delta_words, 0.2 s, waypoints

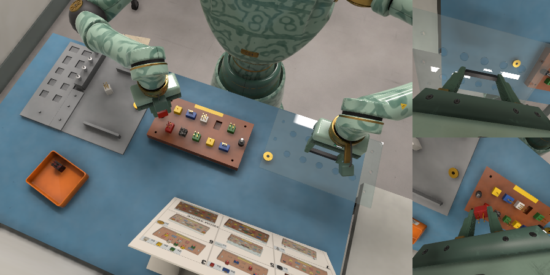R -128 738 391, -1 100 1, 93 1 36, 27. L 290 733 265, 0 100 0, -93 0 37, 69. Base. Camera 1671, -1 92 39, 100 1 0

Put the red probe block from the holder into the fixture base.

R right 54 near 3 ccw 17 close 26 L up 1 close 10 B500500500
